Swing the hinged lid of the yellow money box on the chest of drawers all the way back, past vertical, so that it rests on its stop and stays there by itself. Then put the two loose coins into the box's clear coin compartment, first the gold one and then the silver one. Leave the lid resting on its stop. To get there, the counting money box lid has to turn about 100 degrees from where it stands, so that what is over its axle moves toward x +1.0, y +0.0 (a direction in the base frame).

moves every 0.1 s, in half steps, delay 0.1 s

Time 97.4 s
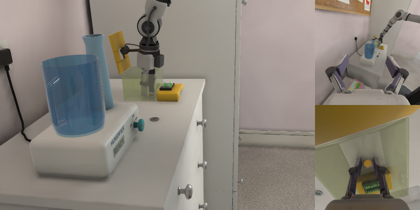C520 R486581513490599513546493589031e528460490 L461493310485508598599496516096e533446236

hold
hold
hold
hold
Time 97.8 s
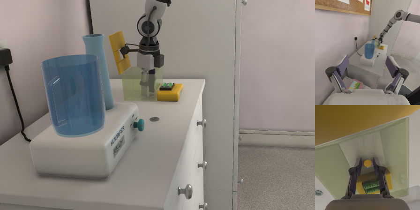C520 R486581513490599513546493589031e528460490 L461493310485508598599496516096e533446236

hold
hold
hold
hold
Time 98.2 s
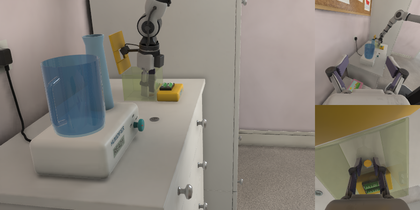C520 R486581513490599513546493589031e528460490 L461493310485508598599496516096e533446236

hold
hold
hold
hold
